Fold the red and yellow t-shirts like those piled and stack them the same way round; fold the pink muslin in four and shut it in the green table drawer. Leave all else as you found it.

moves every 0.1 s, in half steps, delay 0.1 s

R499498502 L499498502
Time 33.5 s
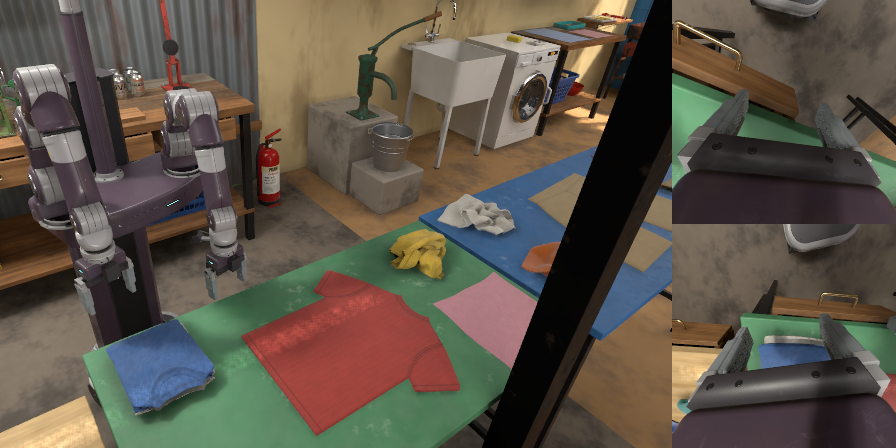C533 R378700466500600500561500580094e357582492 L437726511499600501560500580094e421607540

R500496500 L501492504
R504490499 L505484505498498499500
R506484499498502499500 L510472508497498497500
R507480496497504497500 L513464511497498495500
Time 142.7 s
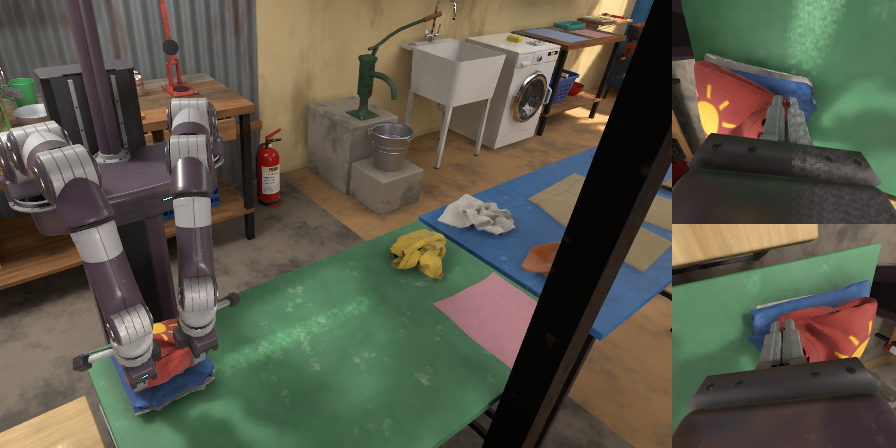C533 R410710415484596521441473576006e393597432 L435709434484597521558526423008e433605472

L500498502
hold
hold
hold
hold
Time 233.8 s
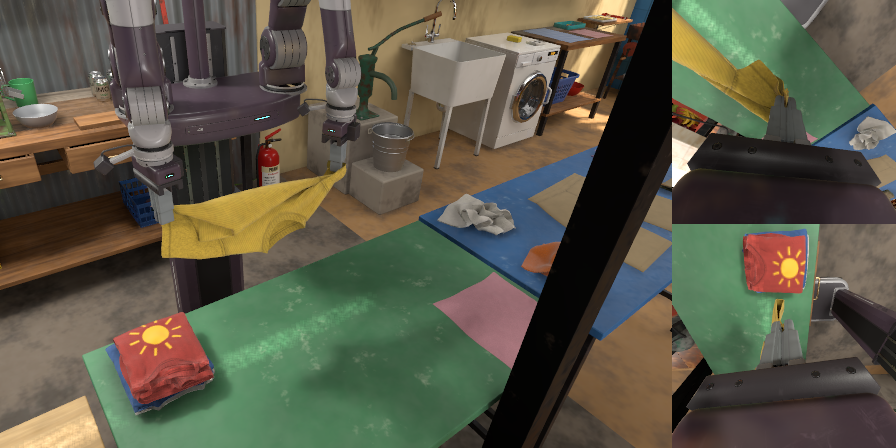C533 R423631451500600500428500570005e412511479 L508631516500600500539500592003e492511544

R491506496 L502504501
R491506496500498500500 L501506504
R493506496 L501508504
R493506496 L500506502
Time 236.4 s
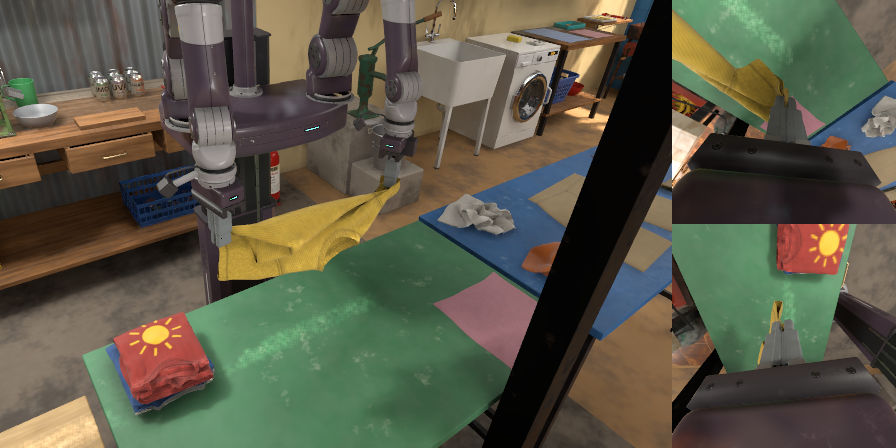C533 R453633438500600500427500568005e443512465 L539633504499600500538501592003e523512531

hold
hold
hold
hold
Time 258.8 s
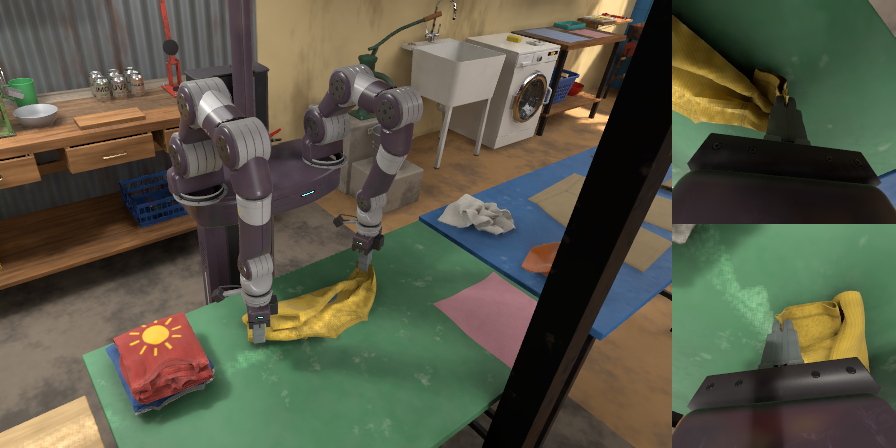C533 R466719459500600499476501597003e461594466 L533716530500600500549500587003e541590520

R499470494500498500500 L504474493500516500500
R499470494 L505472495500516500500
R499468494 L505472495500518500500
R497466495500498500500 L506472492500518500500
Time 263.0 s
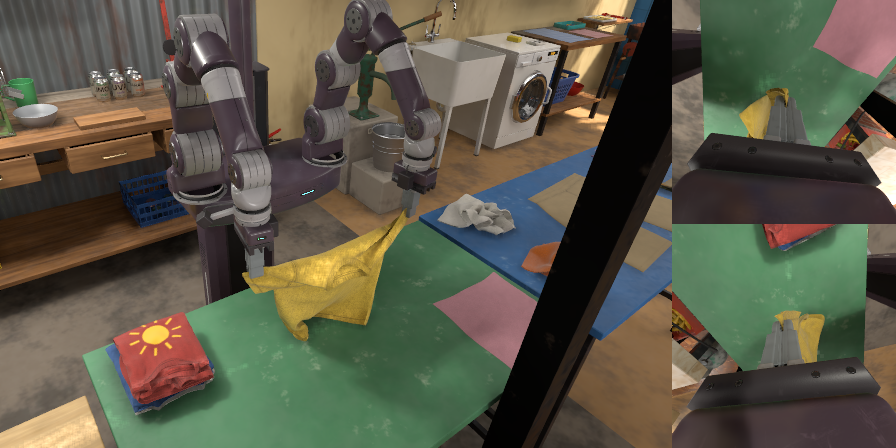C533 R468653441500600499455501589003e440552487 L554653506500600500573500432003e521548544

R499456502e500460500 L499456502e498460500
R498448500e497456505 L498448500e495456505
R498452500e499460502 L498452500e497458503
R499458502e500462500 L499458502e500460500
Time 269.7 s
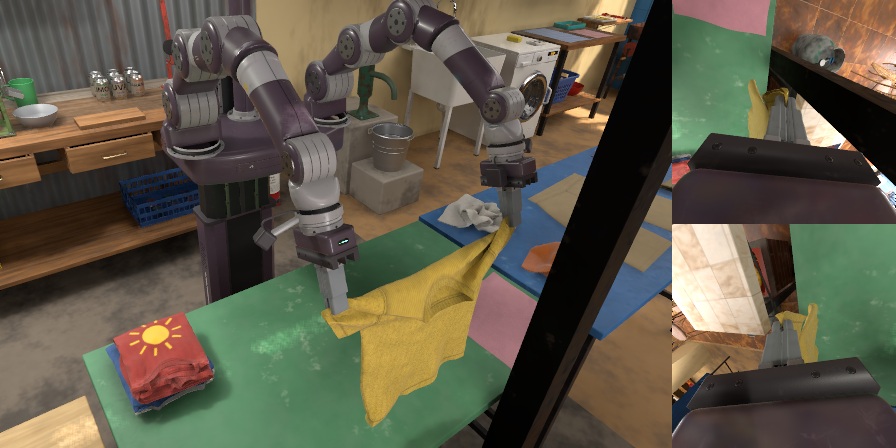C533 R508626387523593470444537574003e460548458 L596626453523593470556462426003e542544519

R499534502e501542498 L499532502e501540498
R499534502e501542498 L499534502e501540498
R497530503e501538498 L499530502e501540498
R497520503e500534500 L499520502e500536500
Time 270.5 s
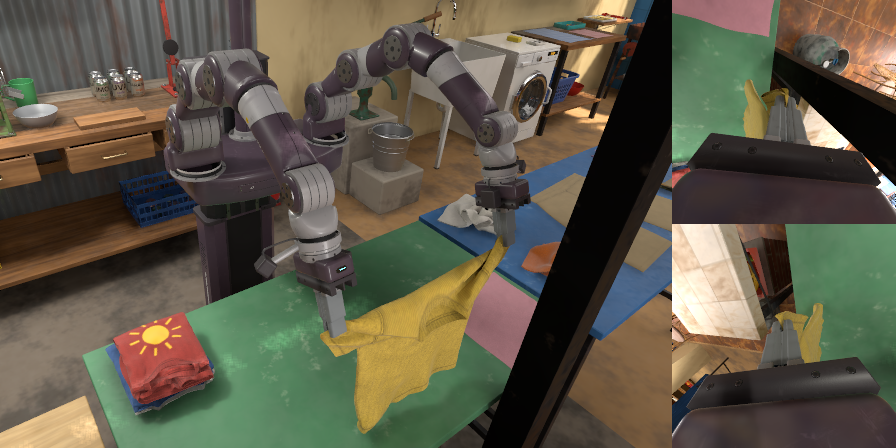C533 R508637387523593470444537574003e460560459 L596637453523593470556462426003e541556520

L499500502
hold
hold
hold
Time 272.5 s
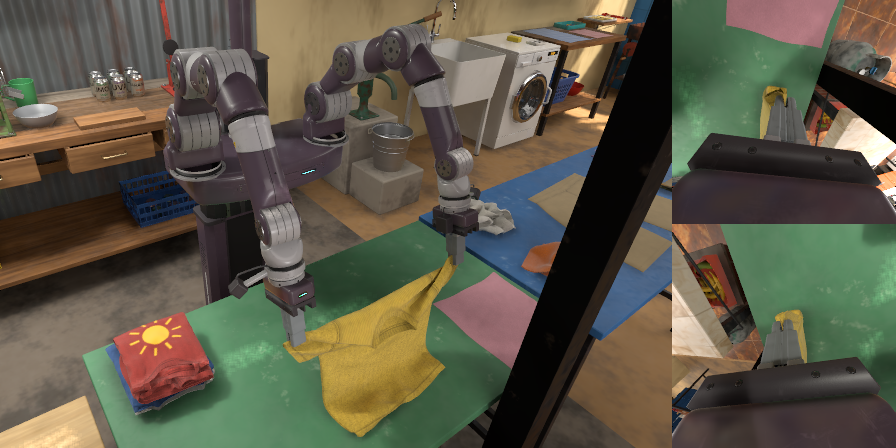C533 R491668409515597480440525576003e457561461 L578668476515597480557475422003e541557521

R453572563508494508500 L455574562507506504500
R453570563508494508500 L455572562510506506500
R453570561508492508500 L453572561512508505500
R455570560508490508500 L455570560510510506500
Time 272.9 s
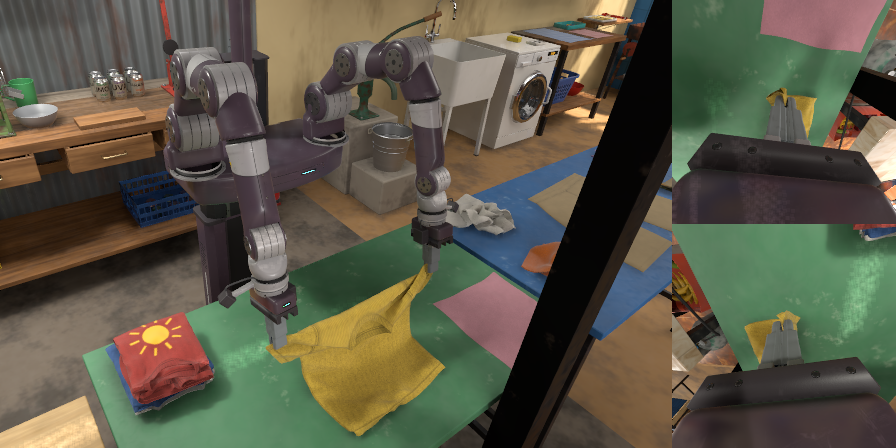C533 R481684423511598486436517574003e457567460 L569684489511598486555482418003e543564520

R455568560508490506500 L455566560510510506500
R453562563508490506500 L455564562510510506500
R454558565508490506500 L454560565508510506500
R453556563506490507500 L454556565507512504500
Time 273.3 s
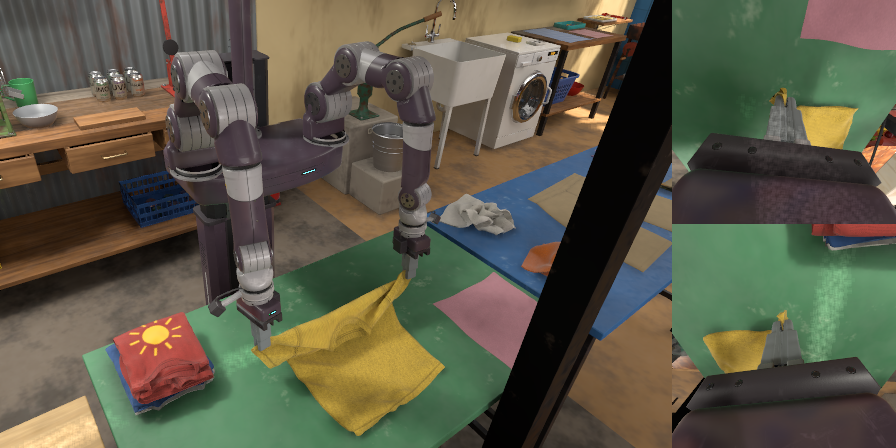C533 R471700436506600493429509570003e457576458 L558700502506600493549491413003e544574519

R453552563506488507500 L454552565507512504500
R453546561508488506500 L455548562508510506500
R456540556505490505500 L460542557505510505500
R461534553502492501500 L463536552503510503500
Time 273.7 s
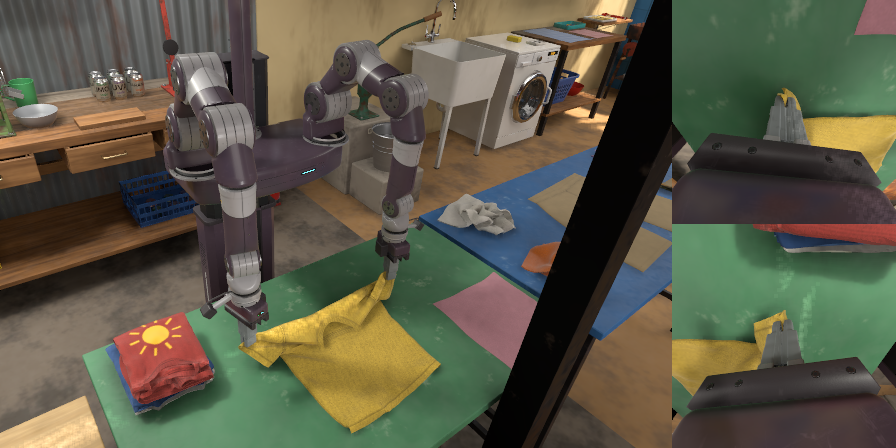C533 R461712449501600498423502564003e456585459 L548712515502600498542498409003e544584521

R467530549502492501500 L466528545502508500500
R471524542500492502500 L471522540502506500500
R476518530500494500500 L475518533500506500500
R481512523500496500500 L481514525500506500500
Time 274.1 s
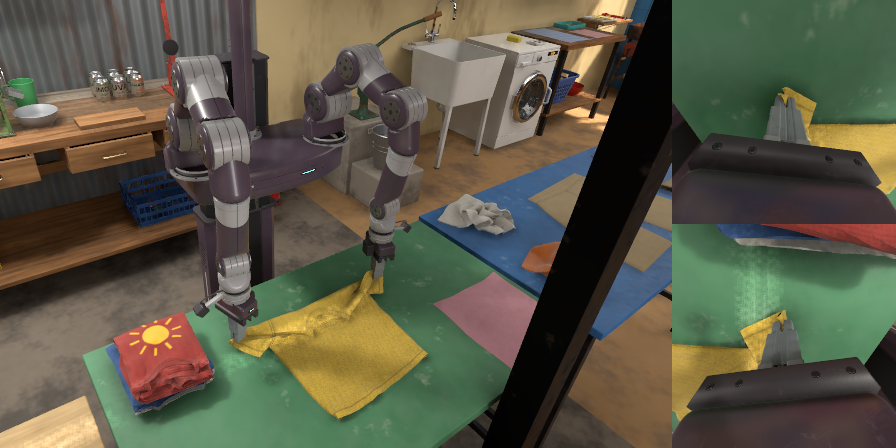C533 R453719459500600500419500559003e454592459 L541719525500600500536500407003e545591522

R486508518500496500500 L488508517
R491504514 L491504513500502500500
R496502507 L494502508
hold
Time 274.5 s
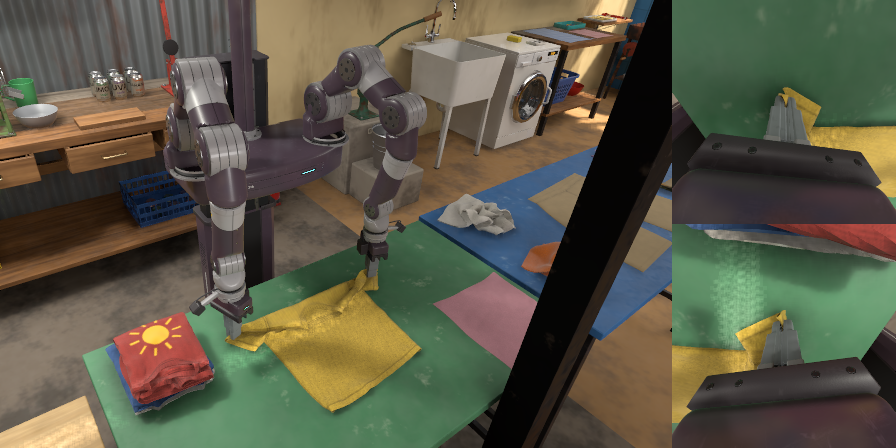C533 R450721463500600500418500557003e453594459 L538721529500600500533500406003e545594522

hold
hold
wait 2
R499498502500500500529 L500498502500500500529
hold
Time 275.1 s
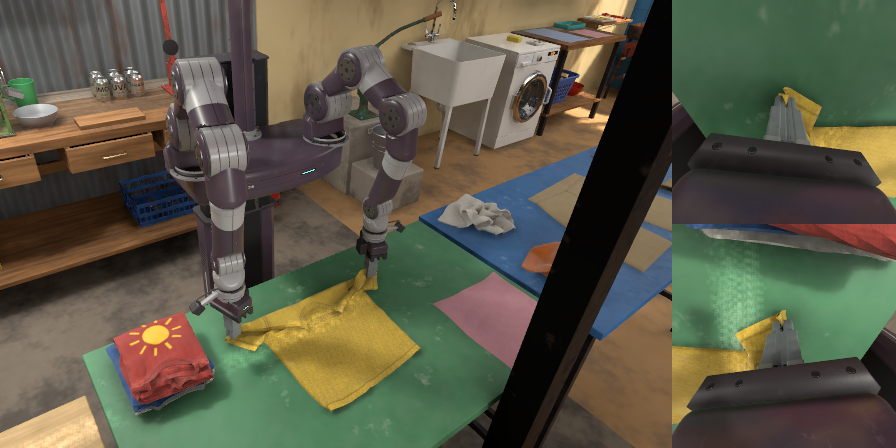C533 R450721463500600500418500557003e453595459 L537721529500600500533500406003e545595522

hold
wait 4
R500498500
hold
R498496500 L499496502
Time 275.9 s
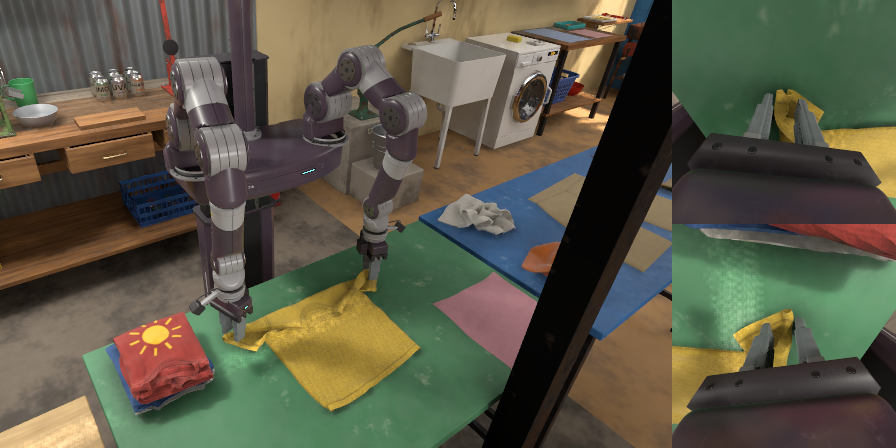C533 R450721463500600500418500557032e453594459 L538721529500600500533500406032e545595522

R498494500 L499494502
R499492502 L500492502500502500500
R500490502 L500488502
R500488502 L500486500
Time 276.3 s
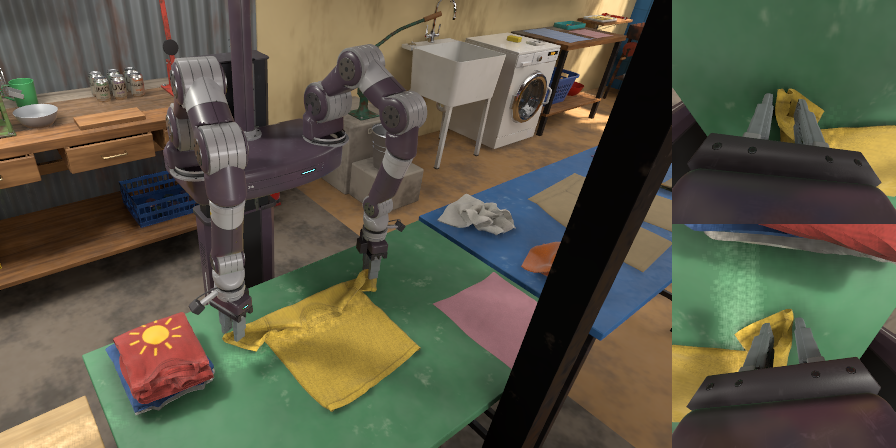C533 R450720463500600500418500557032e452593459 L538720530500600500533500405032e545594523

R500486500 L498486500
R500482500 L500482500500498500500
R500478502500502500500 L500478500500496500500
R504474499500504500500 L500474498500496500500
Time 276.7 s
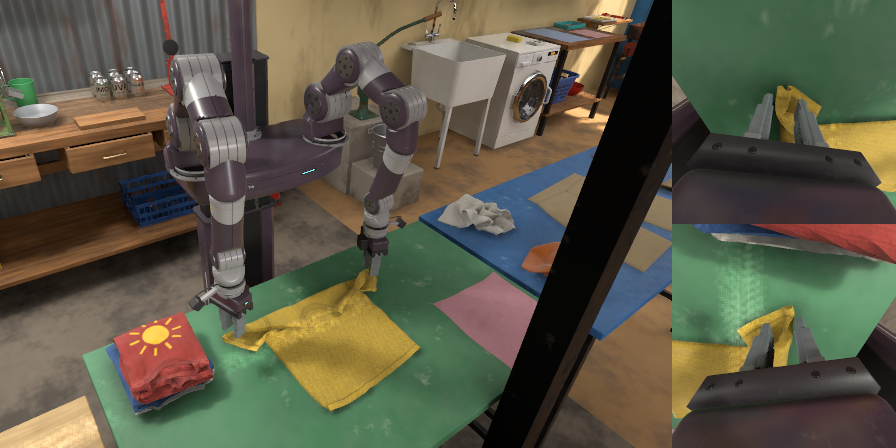C533 R450717463500600500418500557032e452590460 L538717529500600500533500406032e544590523

R508468498500506500500 L500468492500496500500
R512464497500506500500 L500464490500494500500
R512462497500506500500 L499462488500494500500
R516464496500506500500 L498462484500494500500
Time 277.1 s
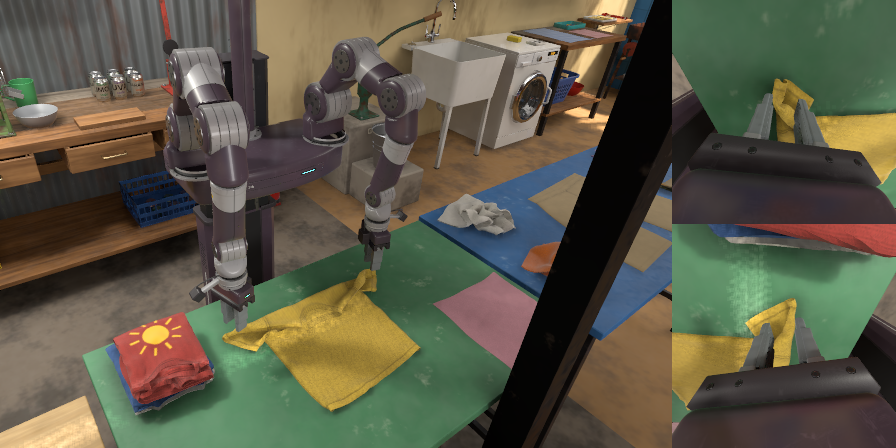C533 R452710462500600500420500561032e453584462 L538710528500600500537500407032e542583523

R523464492500508500500 L499464478500492502500
R536466489502514500500 L499466461500486502500
R554466487502518500500 L497468443500484500500
R572468483500516500500 L494468425500484500500
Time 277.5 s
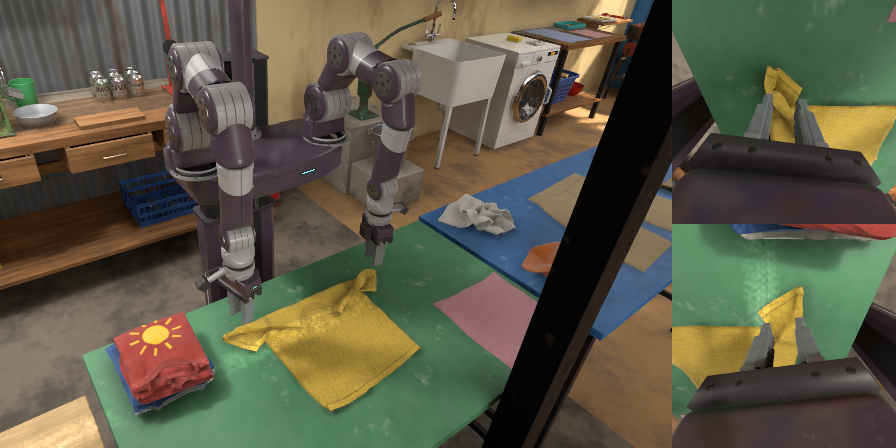C533 R458702461500600500425500566032e455576465 L538702522500600500543500410032e538575522

R585470477500516500500 L494468415498484500500
R572478483500512500500 L495476427498486500500
R551484490500508500500 L496484450500492500500
R537488493500506498500 L497488462500494500500
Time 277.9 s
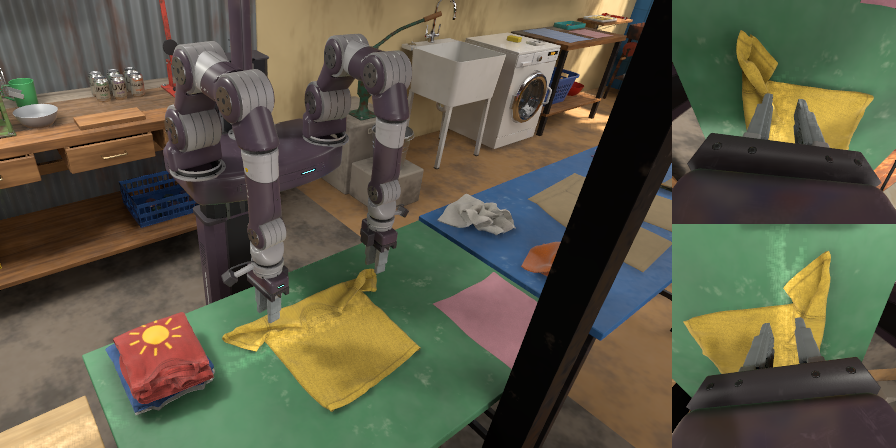C533 R474696457500600500433500575032e463572469 L537696505500600500554500416032e531570515

R534490494500506498500 L496488466500494500500
R535488492500506500500 L496490466500496500500
R535490492502506500500 L497490464498496500500
R541490490500506498500 L496488458498494500500
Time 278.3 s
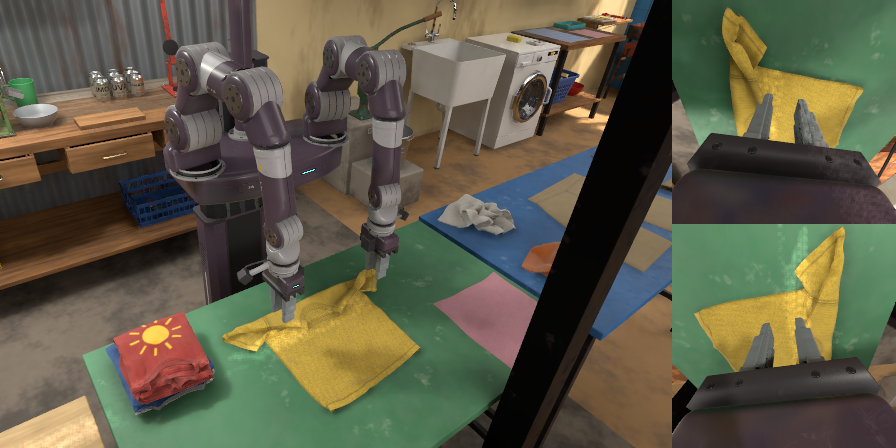C533 R482694455499600500437500578032e467571471 L537694497500600500557500418032e529569513

R534490494500504500500 L495488464500494500500
R518492498 L498494482
hold
hold
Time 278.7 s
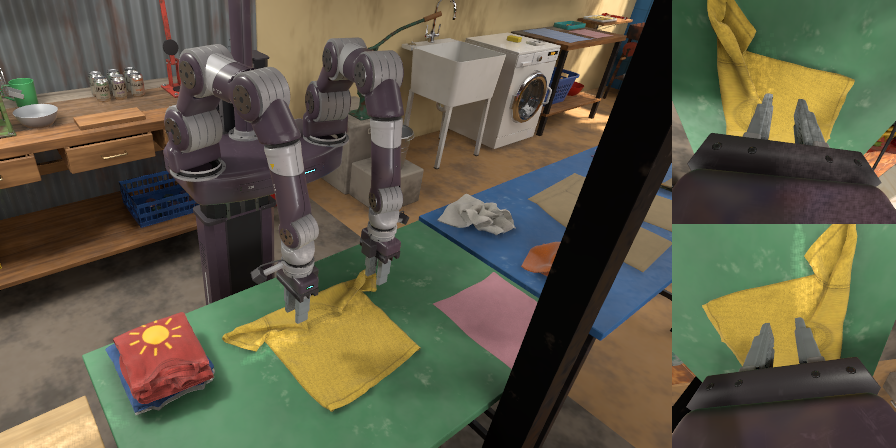C533 R489692453499600500439499580032e469571472 L537693489500600500560500420032e527569511

hold
hold
hold
R496498501
hold
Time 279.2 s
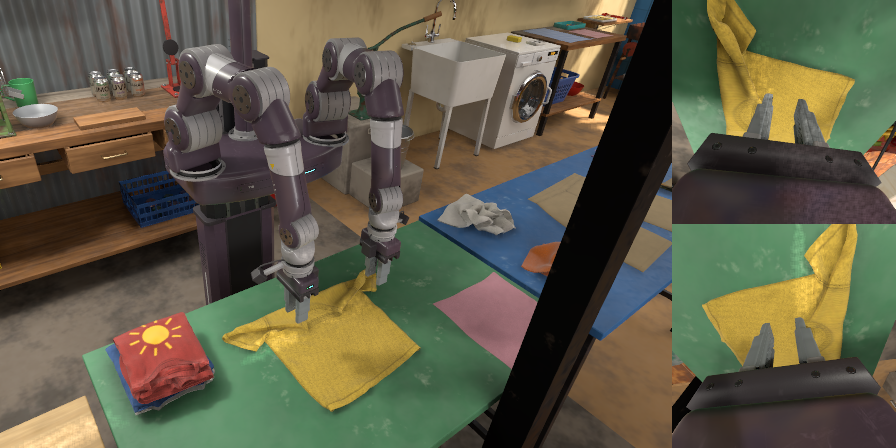C533 R489692453500600500439500580032e469571472 L537693490500600500560500420032e527569511

hold
hold
R497512515500508500508 L487510507500494500508
R495530530500516500500 L472526511500488500500
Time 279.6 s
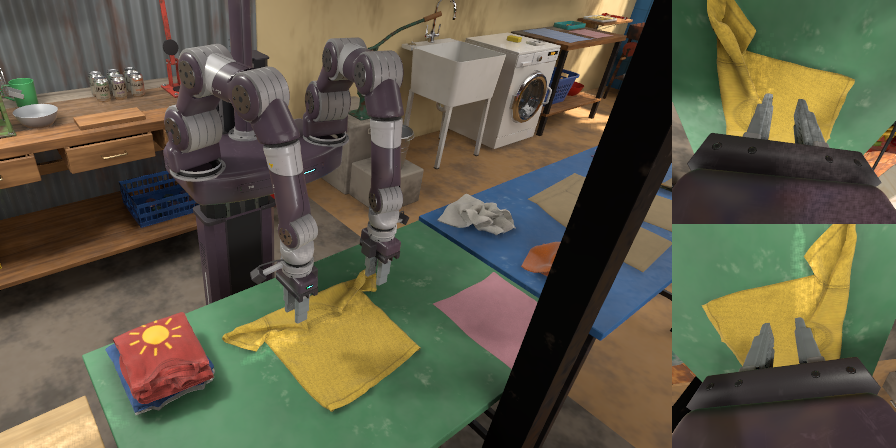C533 R489693454500600500440500580032e469571472 L536693490500600500561500421033e527569511

R490546546498526499500 L455544517498480500500
R488556554498534499500 L444556522498472500500
R486558555500536500500 L445558521500470500500
R489552548500536500500 L453554519500470500500
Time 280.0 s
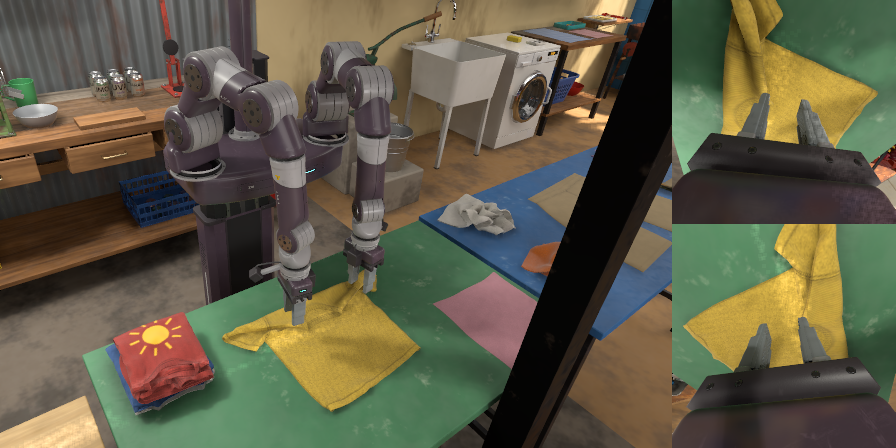C533 R487704464500600500459500591040e473578474 L526703493500600500573500432040e523576507

R491544539500528498500 L463548517500476500500
R493538532500520498500 L470542513500484500500e485540479
R492534529500514500500 L476536510498488500500e488536482
R493530524500510500500 L480534509498490500500
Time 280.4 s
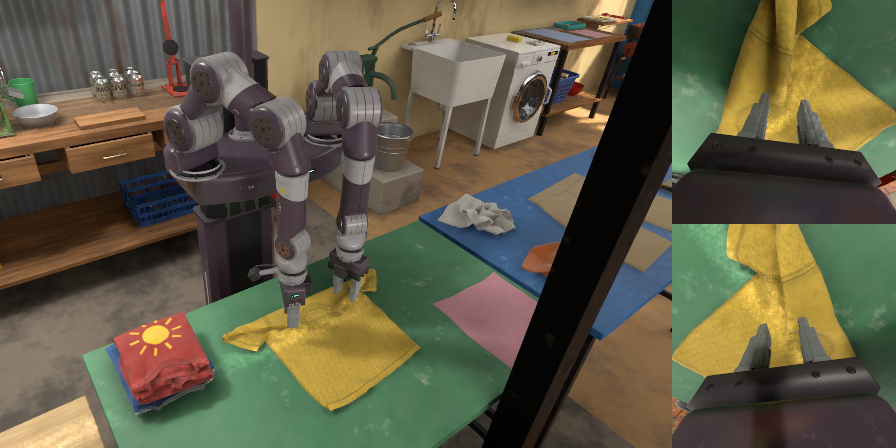C533 R485714471500600500478500597040e477587477 L519714496500600501584500445040e518586502

R495524515500508500500 L485528508500492500500
R496520509500508500500 L493522506500494500500
R498518507 L497520503
R499516504 L497518503
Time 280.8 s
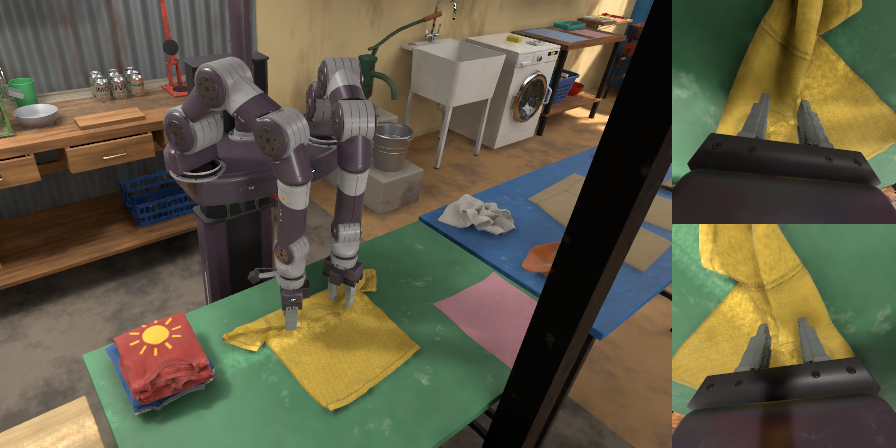C533 R484720474500600500484500599040e479593478 L516720497500600500587500450040e516592500

R500514500 L499514502
R498512500 L499510502
R499506502 L499504502
R499502502 L500502500
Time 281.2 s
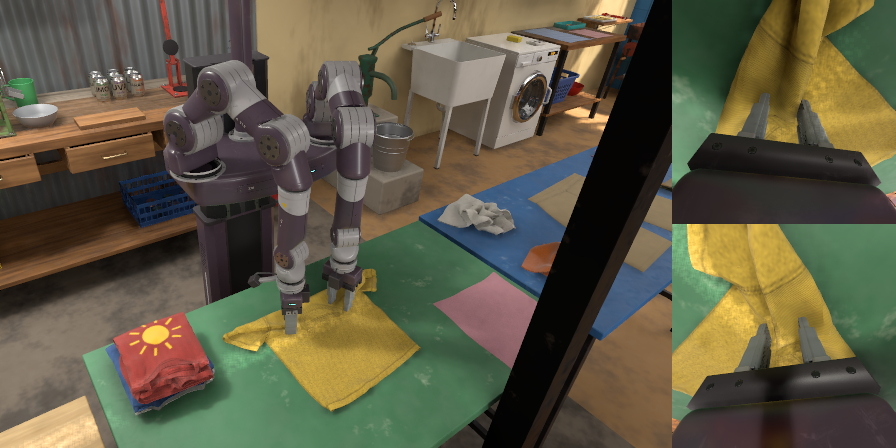C533 R484723475500600500484500599040e479596478 L516724498500600500587500450040e516596499

hold
hold
hold
R500498502500500500490 L499498502498500500490
R500498502500500500490 L499498502498500500490
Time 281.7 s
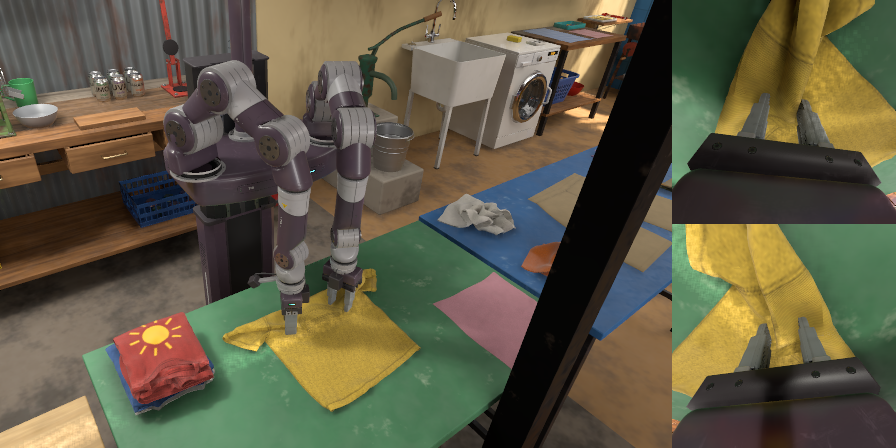C533 R484723475500600500484500599040e479597478 L516724497500600500587500450040e516596499

R498500500498500499490 L500500502500500500490
R498500500498500499490 L500500502500500500490
R499498502500500500490 L498498500500500500490
R500498502500500500490 L498498500500500500490
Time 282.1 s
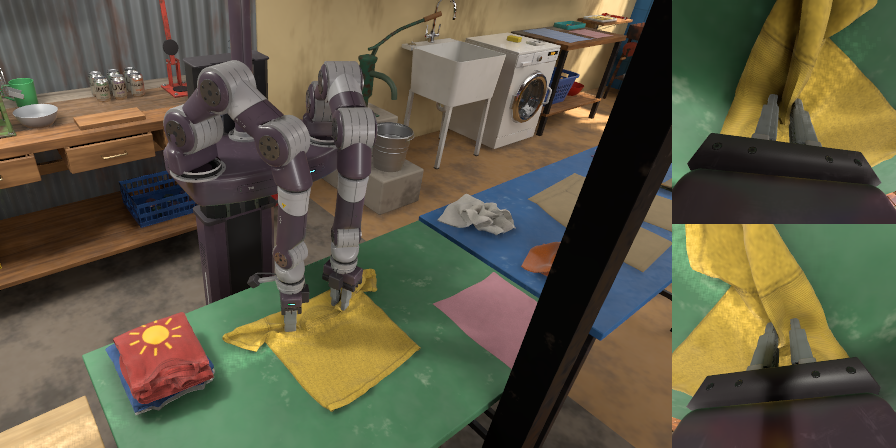C533 R484723475501600499484501599020e479596478 L516724498500600500587500450020e516596499

R500500500500500500491 L500500500500500500490
R498500500500500500495 L500500502500500500495
hold
hold
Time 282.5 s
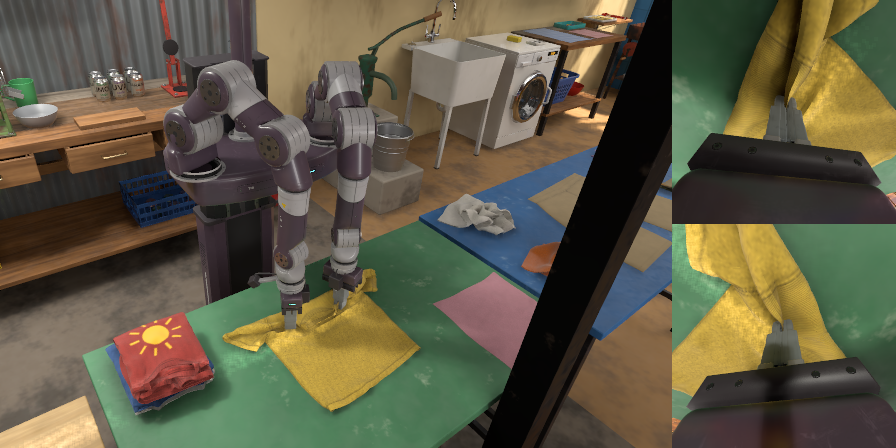C533 R484723475500600500484500599003e479596478 L516724498499600500587500450004e516596499

hold
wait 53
R499492502500498502500 L499492502500502500500
R497484503502494501500 L499484502502504500500
R495476503503490503500 L497474503504508501500
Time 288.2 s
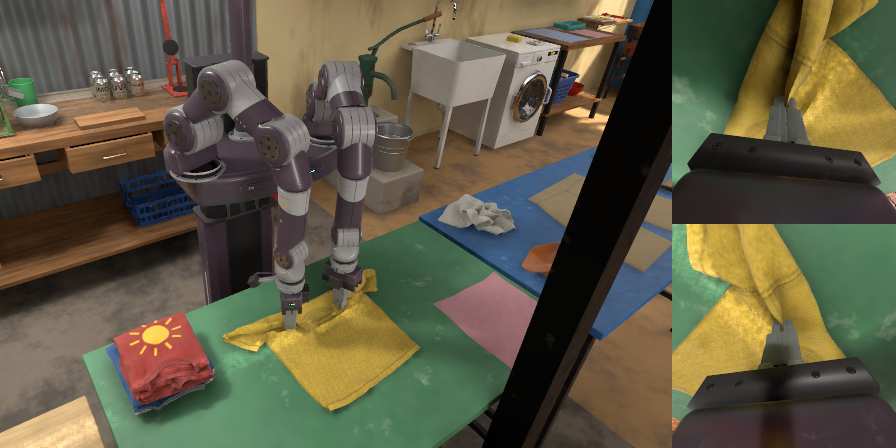C533 R484722475500600500483500599003e479596478 L516723498499600500586500449004e516596499

R493468506505488503500 L495466505505512503500
R492464510505484503500 L491462513505514503500
R490462517507482502500 L488460517505516505500
R485464522509480502500 L483462523505516505500
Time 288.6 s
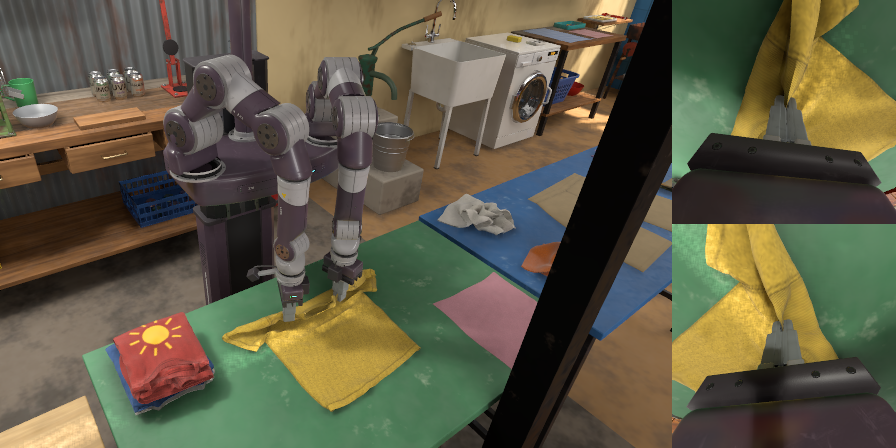C533 R483716476497600502474498597003e478590479 L515716499498600503582503443004e516589499

R481466525509480504500 L480466529505516505500
R478472530507480504500 L477470534505516505500
R477476532507480504500e594472453 L476476537506518507500
R473482535509480504500e602480447 L472482540506518507500
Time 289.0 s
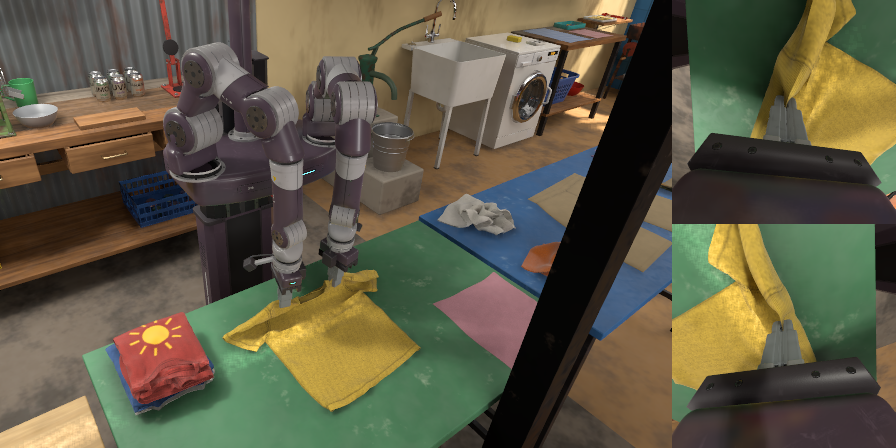C533 R479709481494600507460492591003e473583483 L511709504495600507574509433004e514581498

R468480545511474503500e609480449 L472488540506516507500
R458478555514470505500e612478452 L477492534505512505500
R451476563514466505500e608478460 L482496527503510503500
R450480547e589482466 L490498517
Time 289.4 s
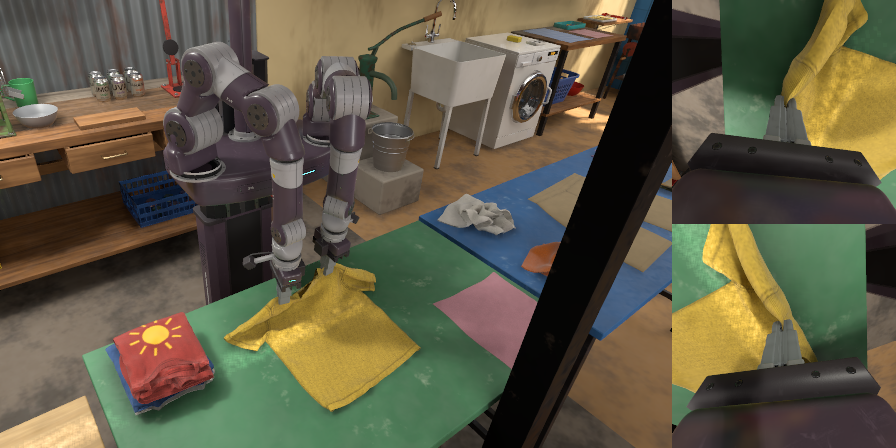C533 R479708484494599510459488590003e474582483 L505706512491599512565515425004e511579498

R450480531501470506500e570484475
Re549488480
Re532498486
Re522504489
